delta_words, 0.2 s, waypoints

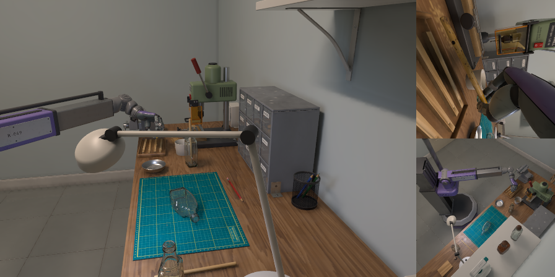R -239 460 1335, 28 73 -63, 96 -20 20, 5, tips 15 36 122, 21 56 121, 4 57 123, -12 52 119, -28 54 107. Camera 541, 0 34 94, 100 1 0

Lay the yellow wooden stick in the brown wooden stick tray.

R down 2 cw 1 close 5t500507498i500497500m500498498r500501500
